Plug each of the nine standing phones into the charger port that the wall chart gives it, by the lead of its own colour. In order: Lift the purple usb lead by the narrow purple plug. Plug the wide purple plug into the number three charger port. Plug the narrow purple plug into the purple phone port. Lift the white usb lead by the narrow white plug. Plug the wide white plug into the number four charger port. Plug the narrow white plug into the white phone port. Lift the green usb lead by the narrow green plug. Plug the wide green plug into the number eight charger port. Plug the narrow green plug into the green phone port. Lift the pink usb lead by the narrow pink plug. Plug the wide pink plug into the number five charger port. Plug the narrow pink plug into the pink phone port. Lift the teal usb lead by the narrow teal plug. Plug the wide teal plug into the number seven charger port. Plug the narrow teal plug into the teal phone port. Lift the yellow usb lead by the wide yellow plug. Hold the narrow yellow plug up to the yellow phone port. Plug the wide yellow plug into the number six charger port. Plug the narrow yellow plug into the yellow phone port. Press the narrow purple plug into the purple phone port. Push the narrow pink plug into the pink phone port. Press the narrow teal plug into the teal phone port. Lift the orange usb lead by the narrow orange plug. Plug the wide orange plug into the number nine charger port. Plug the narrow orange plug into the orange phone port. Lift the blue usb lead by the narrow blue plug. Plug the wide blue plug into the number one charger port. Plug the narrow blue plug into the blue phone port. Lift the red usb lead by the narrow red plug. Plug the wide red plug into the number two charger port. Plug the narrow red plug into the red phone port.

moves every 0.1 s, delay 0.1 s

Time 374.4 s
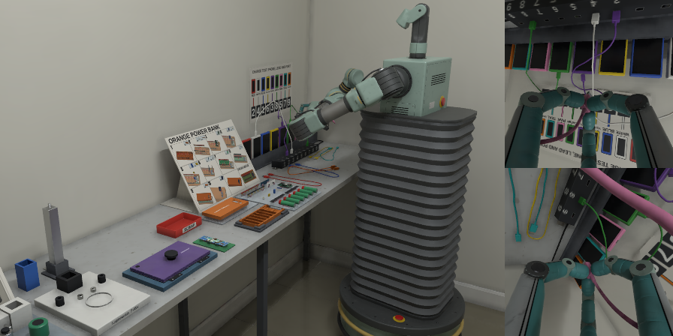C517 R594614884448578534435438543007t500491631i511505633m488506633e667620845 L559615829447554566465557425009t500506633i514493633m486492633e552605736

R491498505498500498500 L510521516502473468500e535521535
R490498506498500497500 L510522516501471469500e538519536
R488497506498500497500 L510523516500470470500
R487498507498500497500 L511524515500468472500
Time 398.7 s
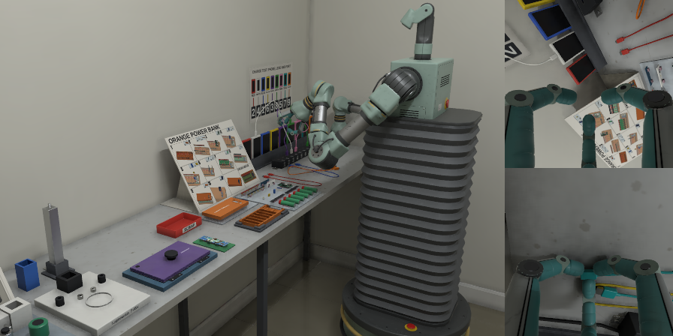C517 R617666897500600500424500435015t500484632i514507632m487508632e668608848 L532609765439568541557573462036t500526633i523487633m477487633e565622696

R496455491505494507500 L502498500
R493446487508490510500 L503498500
R490439482511486513500e524502503 L504498500
R488434479513483516500e523500503 L504498500
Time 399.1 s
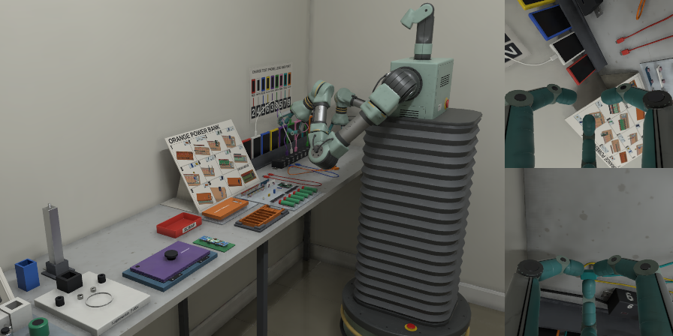C517 R615651895491599507429498429015t500484632i514507632m487508632e676609849 L532609765439568540557573462036t500526633i523487633m477487633e565622697

R486431476516480518500e522500502 L504499501
R485428475520478519500e519501501 L504499501
R483428473524478519500e513503499 L505499502
R482428471526478519500e506505497 L505498502
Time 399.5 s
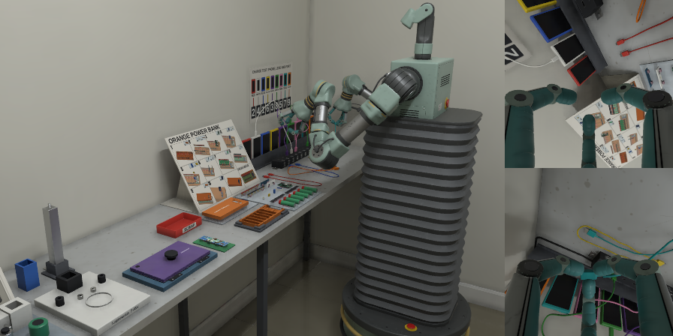C517 R609627888467592523449503414015t500484632i514507632m487508632e684609850 L534609766439568541557573462036t500526633i523487633m477487633e566623698

R481429471528479518500e499506496 L505498502
R481430471530480518500e492507494 L505498503
R481431472532481517500e487509493 L506498503
R482431473534483516500e483510491 L506498503
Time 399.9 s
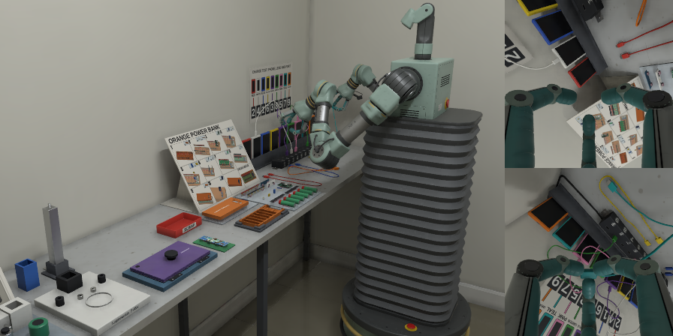C517 R602602879441571540469525408015t500484632i514507632m486508632e683611848 L535609768439568541557573462036t500526633i523487633m477487633e567623700

R483434475537485516500e481512488 L506498503
R483436476539487515500i487494490m512493492e481513487 L506498503
R482438476540490515500e482512487 L507499503
R481437476540492514500e481508490 L508499504
